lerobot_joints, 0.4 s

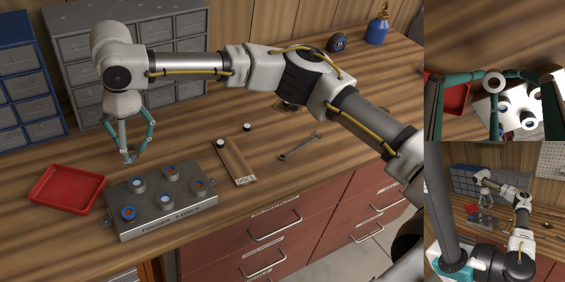R joints 99 1 -83 73 91 -98 -137, 642 123 73, 0 0 -100, -88 -47 0, 35, tips 0 -24 198, 20 12 199, -21 12 199. Torso joints 279. Camera 64 313 725, 56 -42 -72, -57 -82 4
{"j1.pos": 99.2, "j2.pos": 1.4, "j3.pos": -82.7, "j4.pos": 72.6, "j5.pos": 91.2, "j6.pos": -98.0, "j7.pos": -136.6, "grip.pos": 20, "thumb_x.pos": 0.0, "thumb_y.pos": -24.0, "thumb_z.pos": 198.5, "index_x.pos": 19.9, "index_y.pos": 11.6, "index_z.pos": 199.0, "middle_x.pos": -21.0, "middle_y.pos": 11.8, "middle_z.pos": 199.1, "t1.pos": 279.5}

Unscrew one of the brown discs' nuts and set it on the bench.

{"j1.pos": 94.8, "j2.pos": 1.4, "j3.pos": -85.2, "j4.pos": 69.8, "j5.pos": 87.3, "j6.pos": -94.3, "j7.pos": -126.5, "grip.pos": 11, "thumb_x.pos": 0.0, "thumb_y.pos": -7.2, "thumb_z.pos": 193.5, "index_x.pos": -1.1, "index_y.pos": -0.1, "index_z.pos": 191.0, "middle_x.pos": 1.2, "middle_y.pos": -2.8, "middle_z.pos": 190.2, "t1.pos": 279.8}
